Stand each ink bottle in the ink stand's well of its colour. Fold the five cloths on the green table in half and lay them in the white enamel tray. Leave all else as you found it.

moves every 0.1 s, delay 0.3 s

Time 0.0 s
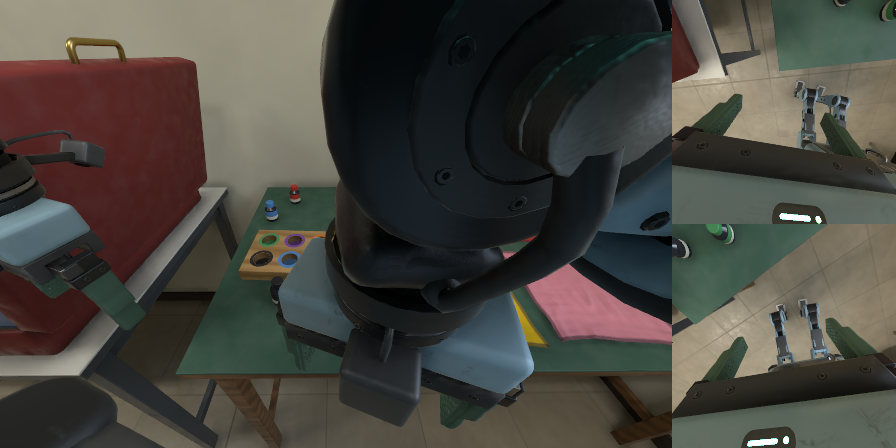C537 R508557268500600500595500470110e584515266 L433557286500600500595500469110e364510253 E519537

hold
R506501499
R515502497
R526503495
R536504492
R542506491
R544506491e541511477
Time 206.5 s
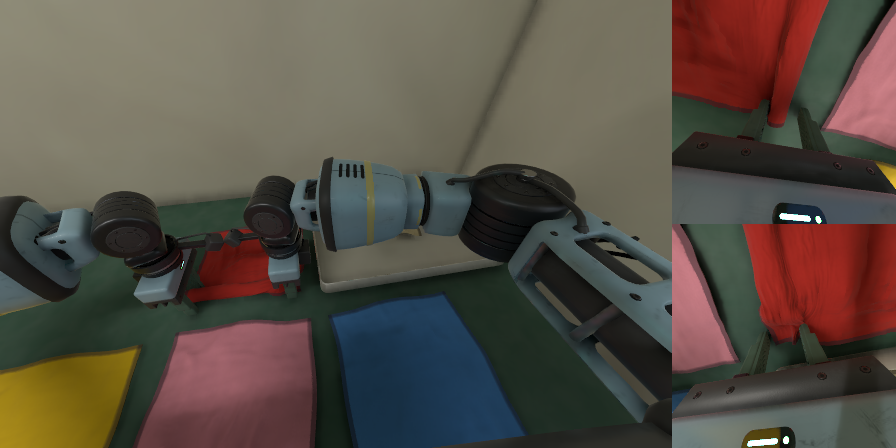C545 R477611312500600500482500598042e554547302 L429609303500600500519500402041e371548254 E495545

R500491500 L500490500
R500488500 L500487501
R500487501 L500486501e501491502
R500487503500500500528 L499486503500500500529
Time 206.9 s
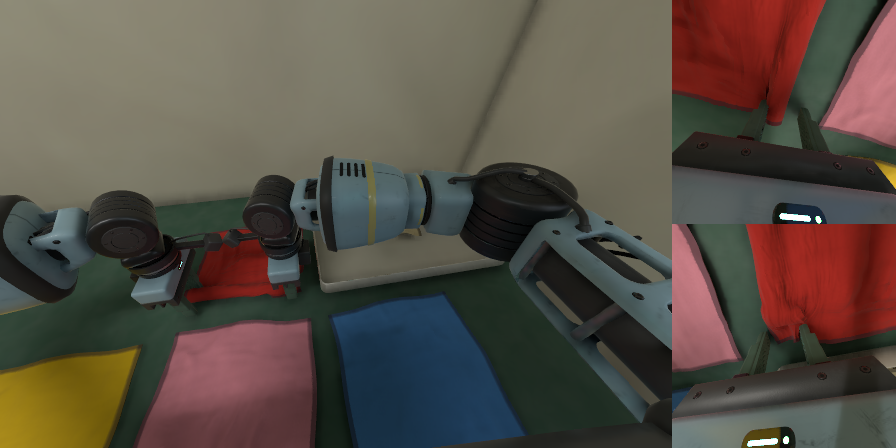C545 R478609311500600500482500598042e554547303 L429607302500600500519500402041e371548253 E495545

R498489508 L499488508
R497492513 L498491513
R497494516 L497494516
R497494518e494494499 L496495518
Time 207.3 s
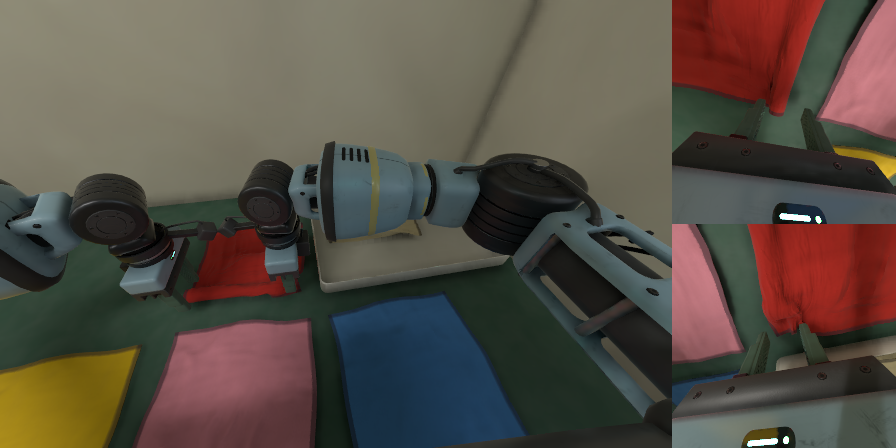C545 R477603312500600500482500598050e554544303 L429601303500600500519500402058e371545253 E495545

R497494519 L496495519
R497495519 L497495519
R497495518 L497495519
R496495517 L497495517
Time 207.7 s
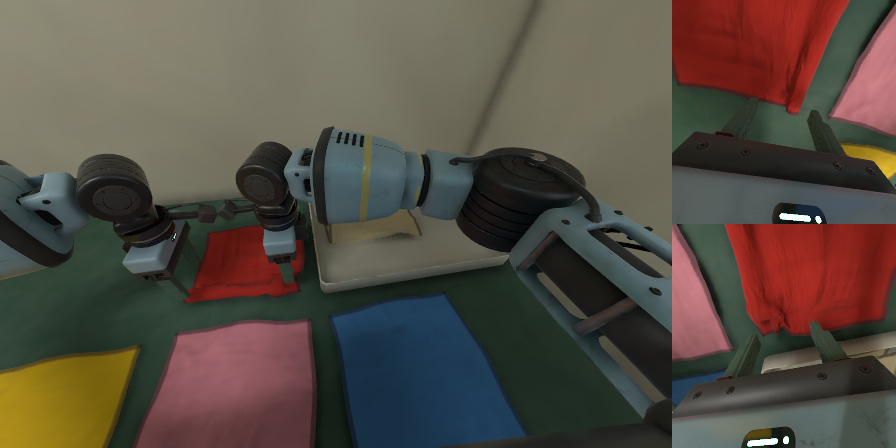C545 R476600319500600500482500598070e552542302 L428598310500600500519500402070e373544256 E495545

R497496513 L498496512
R499498508 L499498508
hold
hold
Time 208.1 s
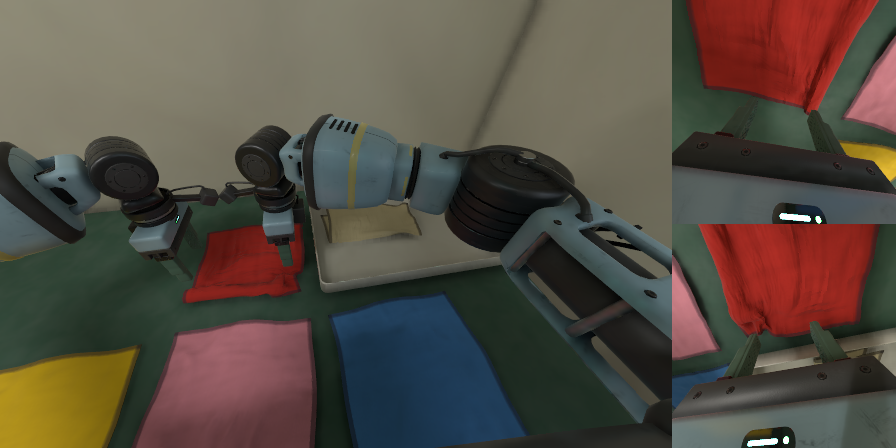C545 R474598327500600500482500598070e548541301 L426595318500600500519500402070e375543260 E495545

R499500500
hold
hold
R501501497500500500492
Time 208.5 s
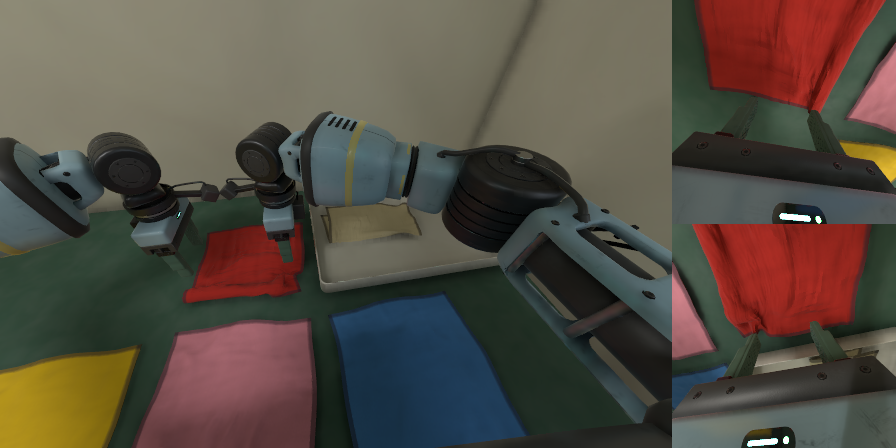C545 R474598328500600500482500598070e547541301 L426595320500600500519500402070e376543261 E495545

R502502493
R502504488500500500492
R502505483
R503506481500500500492e508500502
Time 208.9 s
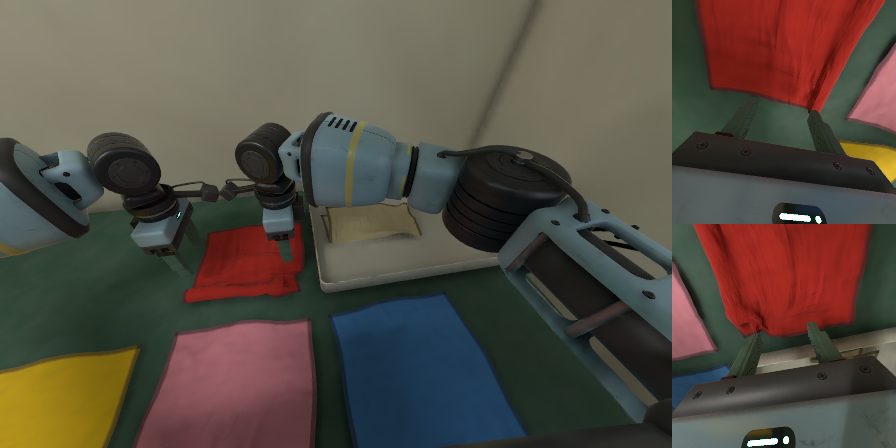C545 R474598327500600500482500598062e547541301 L426595320500600500519500402070e376543261 E495545

R503506481e507499502
R503507484500500500492 Le500496500
R503509488
R501510493499500500497
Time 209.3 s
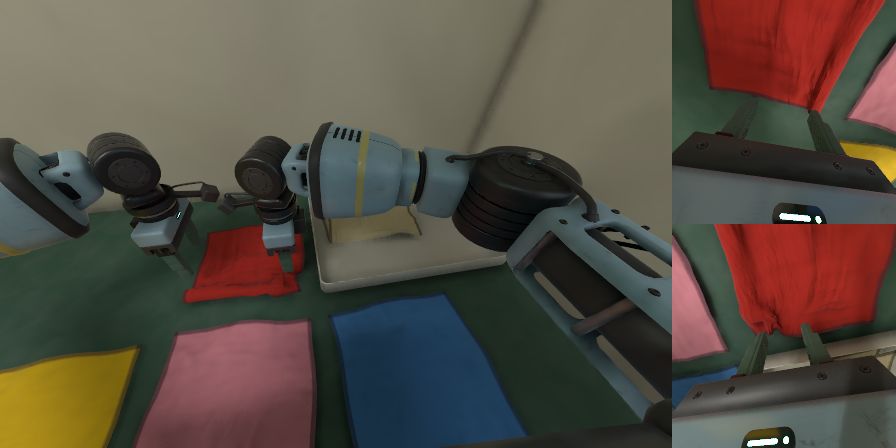C545 R475600320500600500482500598047e551541302 L426595319500600500519500402070e376543261 E495545

R500513497
R499512499
R500511500
R500509500
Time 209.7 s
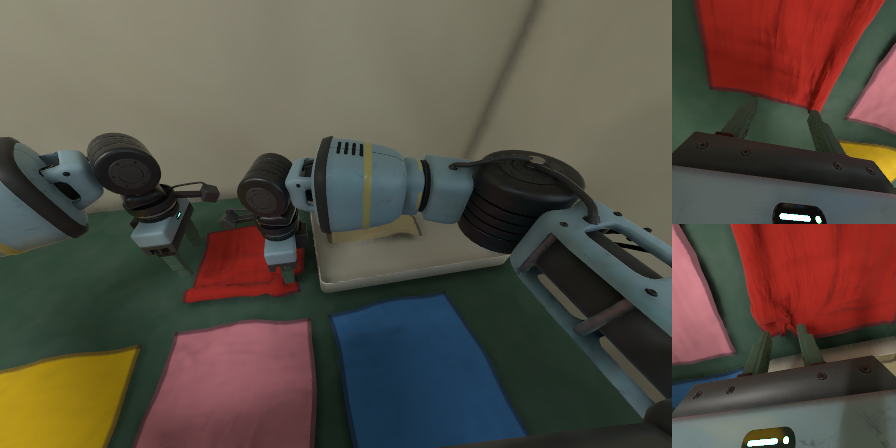C545 R476604316500600500482500598036e553543302 L426595320500600500519500402070e376542261 E495545

R500508500
R500506500
R500506500
R500504500
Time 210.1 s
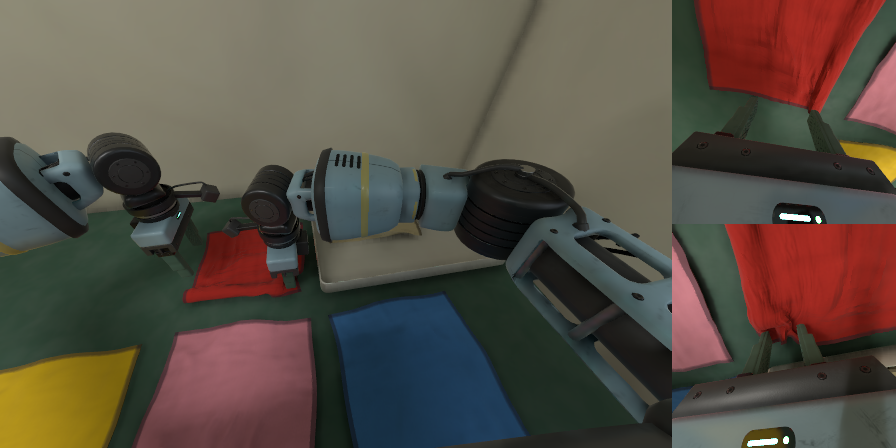C545 R476609316500600500482500598036e552546302 L426595319500600500519500402070e376542261 E495545

R500503500
hold
hold
R500502499500500500505
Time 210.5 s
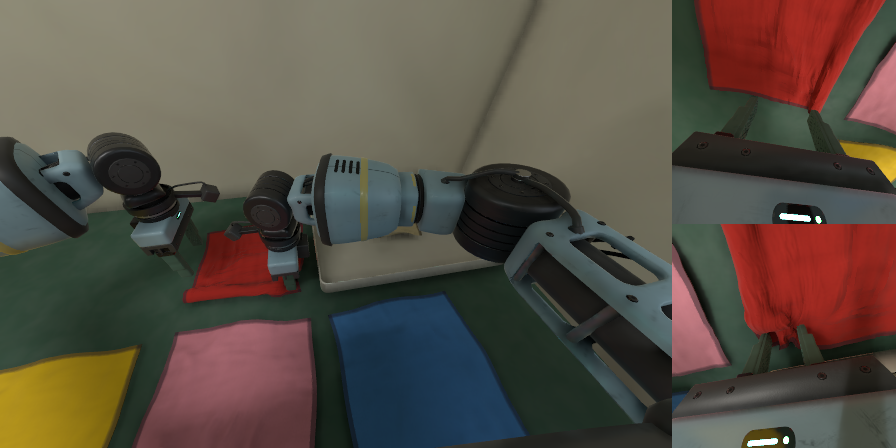C545 R476611316500600500482500598036e552547302 L426595320500600500519500402070e376542261 E495545

R501502498500500500511
R501502497
R502502496500500500506
R502502495
R502502496500500500505
R502502496
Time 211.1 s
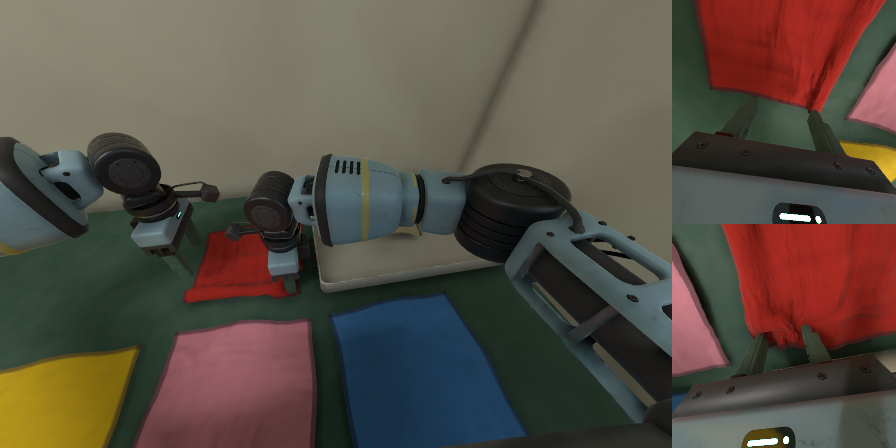C545 R476611315500600500482500598047e553547302 L426595320500600500519500402070e376542261 E495545

R502502496499500499506
R502502496
R501502496500499500506
R501502496
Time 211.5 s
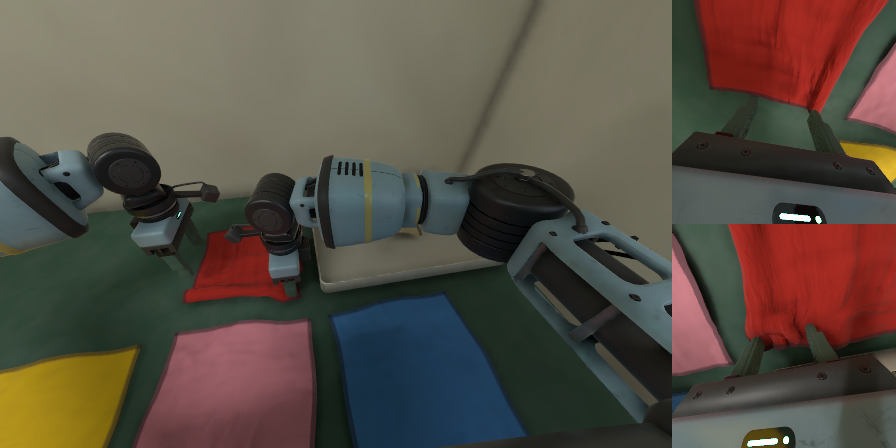C545 R477611314500600500482499598057e554547302 L426595319500600500519500402070e376542261 E495545

R502502496500500500505
R502502496
R502502496500500500506
R502502496
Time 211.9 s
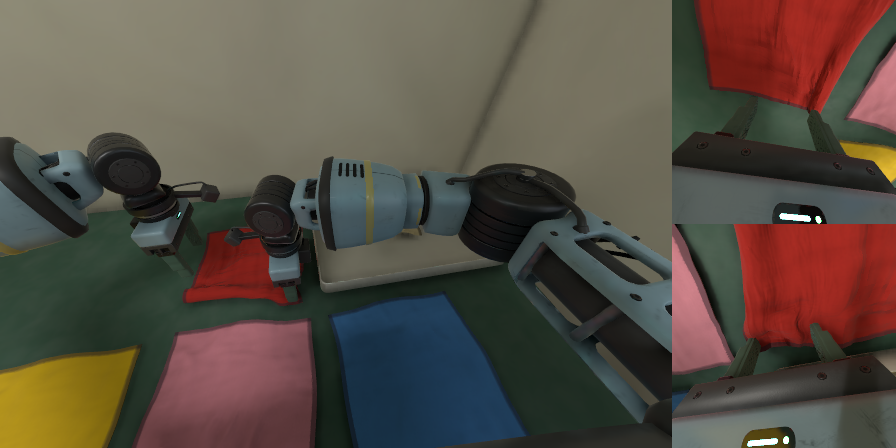C545 R477611313500600500481500598068e554547302 L426595320500600500519500402070e376542261 E495545

R502502496
hold
hold
hold
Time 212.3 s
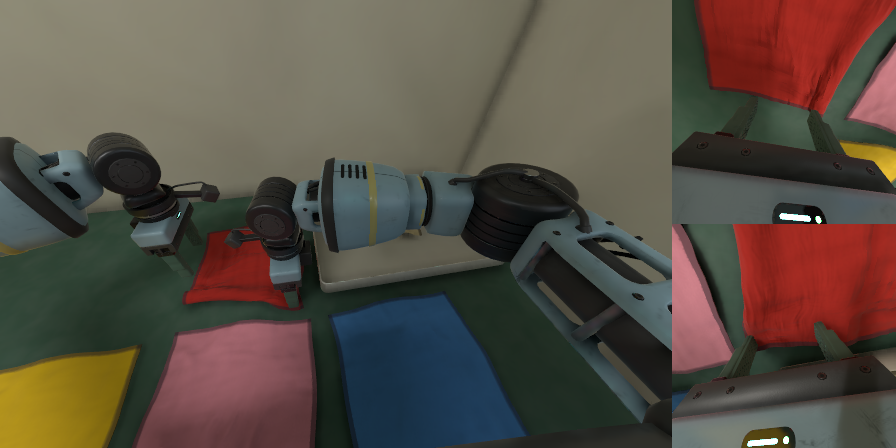C545 R478611311500600500482500598079e555547303 L426595320500600500519500402070e376542261 E495545

R500500499 L500501501
R500497499 L501502501500501500500
R500493500 L503503501
R500490502500500500491 L504504502500501500500
R500489504 L504505502500501500500
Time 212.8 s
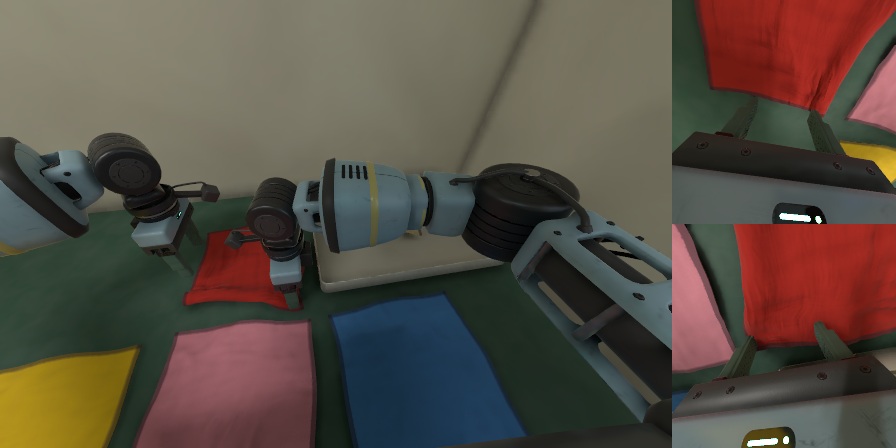C545 R478611311500600500482500598079e555547303 L426595320500600500519500402070e376542261 E495545

R500490507 L504505501500502500500
R499492513 L502505501
R499495518500501500500 L501505501
R499497520 L500505500
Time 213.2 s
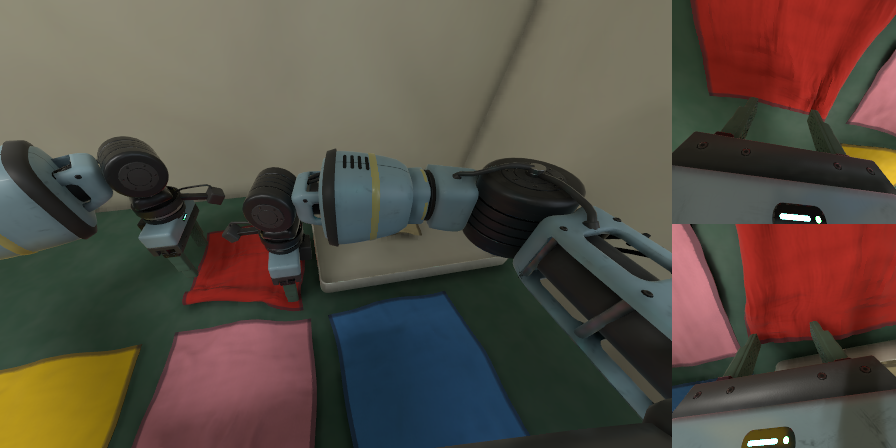C545 R478606312500600500482500598070e555546303 L428597320500600500517500401070e377543262 E495545

R499498521500501500500e494496499 L500504500
R499498521 L499504500
R498499520500501500500 L500505500
R499503516 L500507500
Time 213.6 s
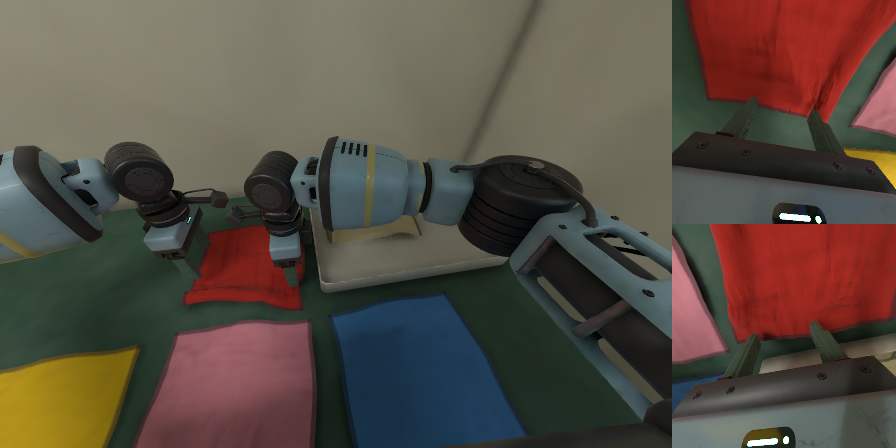C545 R478604320500600500483500598070e553545302 L428599321500600500516500401070e378544263 E495545

R500506511 L500509500
R500509505 L500511500
R499511501 L500511499
R499510500 L500509500
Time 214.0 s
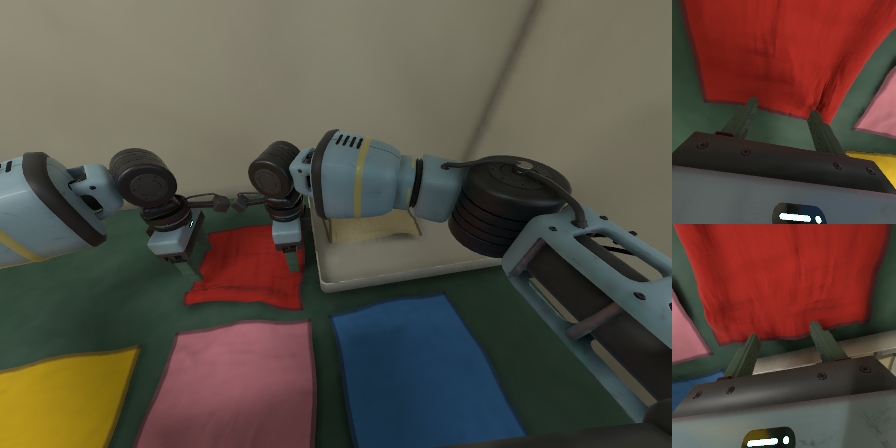C545 R477605328500600499484501599070e550544302 L428602321500600500516500401070e378545263 E495545

R500508500 L500508500
R500507500 L500507500
R500506500 L500506500
R500504500 L500504500
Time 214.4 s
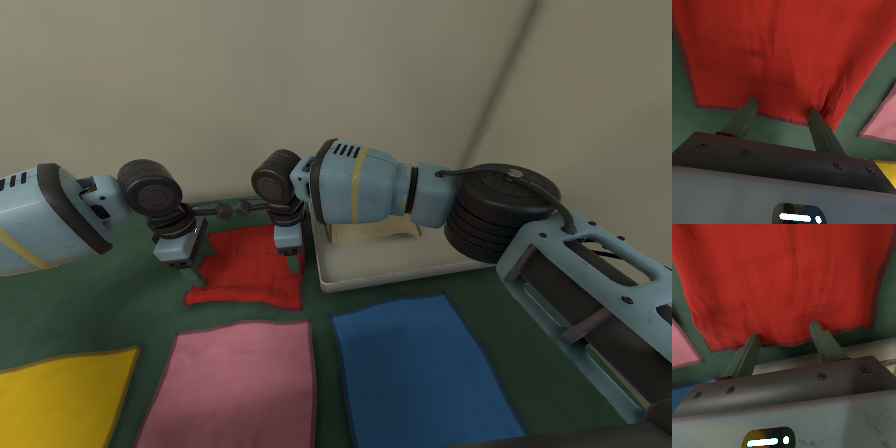C545 R477609328500600500484500599070e549547302 L428606321500600500516500401070e378547263 E495545

R500503500 L500503500
hold
hold
hold
